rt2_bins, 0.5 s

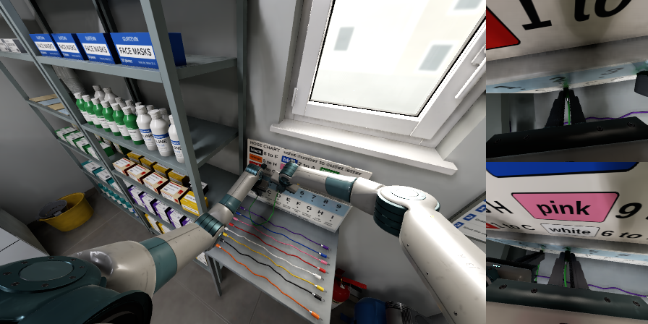R 771 73 1005, 43 14 -89, -12 -97 -21, 12. L 785 191 916, 35 -5 -94, -14 -99 0, 12. Base. Camera 132 33 1672, 73 29 -61, 37 -93 0

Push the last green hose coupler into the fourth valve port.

0 123 129 128 128 128 128 255 121 129 128 128 128 129 255 128 128 128
